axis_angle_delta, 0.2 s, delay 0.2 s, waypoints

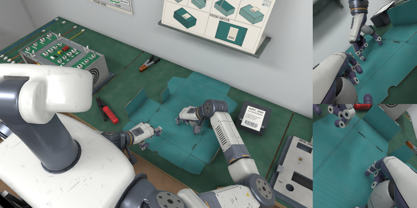R 529 -46 17, 1 0 -100, 3 100 0, 51, tips 15 2 124, 15 91 126, 6 44 71, -10 41 63, -21 39 57. L 386 37 34, 35 -13 -93, -87 31 -38, 29, tips 15 -17 107, 16 -78 107, 6 -43 75, -10 -40 66, -22 -39 60. Base. Camera -25 -306 913, 51 39 -77, 55 -83 -5

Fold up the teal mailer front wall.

right position: -0.1 -0.2 -1.3; rotation: -0.56 0.82 0.08 0.6; gripper: 3.6; thumb: 0.1 0.9 0.0; index: 0.1 -0.8 0.0; middle: 0.0 0.0 -0.2; ring: 0.0 0.0 -0.2; little: 0.0 0.1 -0.2
left position: -0.8 0.0 -1.3; rotation: 0.34 0.94 0.00 7.7; gripper: 2.9; thumb: 0.0 0.1 0.0; index: 0.0 0.0 0.0; middle: 0.0 0.0 0.0; ring: 0.0 0.0 0.0; little: 0.0 0.0 0.0
base: 0.0 -0.1 0.0
